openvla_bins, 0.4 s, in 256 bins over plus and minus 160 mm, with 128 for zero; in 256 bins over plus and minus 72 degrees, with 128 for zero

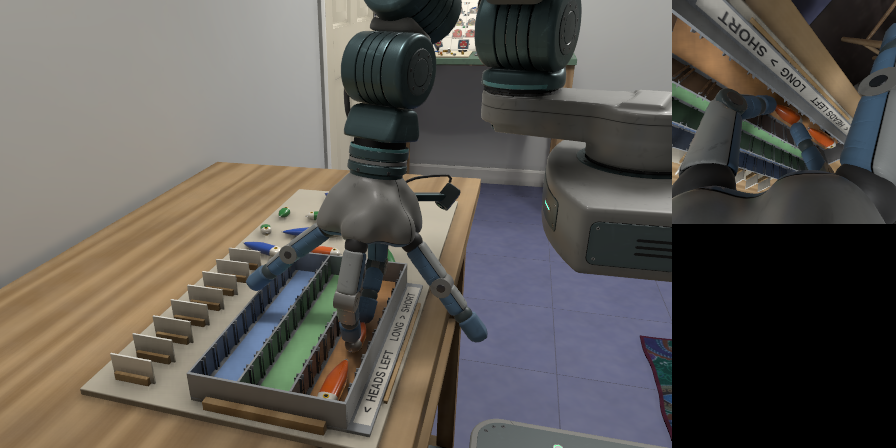R 25 101 607, -10 96 26, -32 22 -92, 32, tips 0 -26 158, 124 0 138, 0 25 158, -124 0 138. Base. Camera 370, -4 -92 -39

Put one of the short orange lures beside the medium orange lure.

128 125 125 128 129 128 48 128 129 127 128 128 128 128 128 128 128 128 128 128 128 128
